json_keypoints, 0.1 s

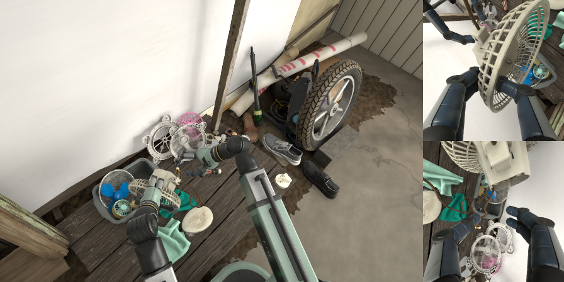R 620 -223 454, 50 52 -69, 72 19 67, 44, tips 0 -31 145, 12 30 147, -12 30 146. L 609 -83 508, 58 -50 -65, -25 65 -72, 0, tips 0 -2 140, 12 -12 147, -12 -15 146. Camera 250 83 1340, 36 -43 -82, -68 -72 8
{"right": {"points": [559.8, -285.7, 536.6, 597.0, -228.8, 432.6, 643.2, -216.8, 475.4], "thumb": [0.0, -31.1, 145.1], "index": [11.5, 30.0, 146.7], "middle": [-11.5, 30.3, 146.3]}, "left": {"points": [539.5, -23.2, 585.9, 606.2, -76.7, 501.1, 611.2, -89.6, 515.5], "thumb": [0.0, -1.5, 140.4], "index": [11.5, -12.2, 147.0], "middle": [-11.5, -15.0, 146.4]}}

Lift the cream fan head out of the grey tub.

{"right": {"points": [570.9, -284.3, 548.1, 597.8, -227.8, 440.8, 644.9, -211.1, 480.4], "thumb": [0.0, -30.8, 145.1], "index": [11.5, 30.7, 147.0], "middle": [-11.5, 30.4, 146.1]}, "left": {"points": [539.0, -22.7, 587.4, 605.8, -76.6, 503.0, 610.8, -89.4, 517.5], "thumb": [0.0, -24.0, 123.9], "index": [11.5, 15.8, 130.0], "middle": [-11.5, 7.1, 135.3]}}
